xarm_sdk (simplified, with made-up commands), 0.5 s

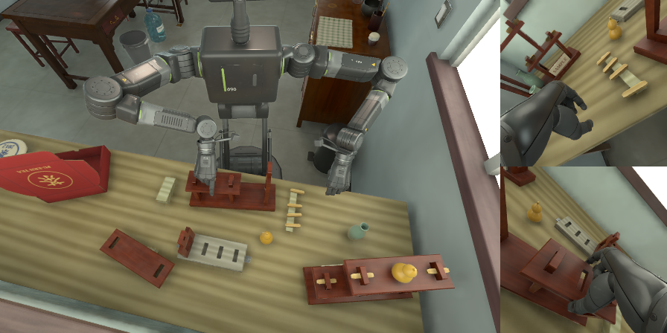R 403 -113 128, 1 0 -100, 100 -8 1, 56, tips 15 -1 124, 15 96 125, 7 45 62, -10 43 56, -22 42 51. L 415 338 73, 0 0 -100, -97 25 0, 11, tips 15 -28 124, 15 -65 125, 6 -43 74, -10 -40 66, -21 -39 60. Base. Camera 827 25 947, -51 0 -86, 2 100 -1
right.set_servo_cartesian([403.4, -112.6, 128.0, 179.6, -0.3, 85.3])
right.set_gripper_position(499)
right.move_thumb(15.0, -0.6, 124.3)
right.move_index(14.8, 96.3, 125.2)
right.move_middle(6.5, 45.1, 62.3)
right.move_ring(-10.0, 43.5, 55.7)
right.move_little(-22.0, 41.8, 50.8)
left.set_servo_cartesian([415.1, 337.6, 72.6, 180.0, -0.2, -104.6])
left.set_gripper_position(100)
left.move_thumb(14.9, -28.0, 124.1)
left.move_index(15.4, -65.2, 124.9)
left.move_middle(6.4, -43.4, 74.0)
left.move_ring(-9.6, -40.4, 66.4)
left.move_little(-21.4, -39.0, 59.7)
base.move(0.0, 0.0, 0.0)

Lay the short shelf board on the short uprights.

right.set_servo_cartesian([403.1, -113.0, 128.7, 179.6, -0.3, 85.3])
right.set_gripper_position(620)
right.move_thumb(15.1, -11.9, 123.3)
right.move_index(14.9, 105.1, 124.0)
right.move_middle(6.5, 44.1, 68.3)
right.move_ring(-10.0, 39.5, 59.7)
right.move_little(-21.0, 38.8, 53.8)
left.set_servo_cartesian([415.1, 337.6, 72.9, 180.0, -0.2, -104.6])
left.set_gripper_position(103)
left.move_thumb(15.0, -27.8, 124.1)
left.move_index(15.3, -65.6, 125.0)
left.move_middle(6.4, -43.3, 73.8)
left.move_ring(-9.6, -40.4, 66.6)
left.move_little(-21.3, -38.9, 59.9)
base.move(0.3, 0.0, 0.0)
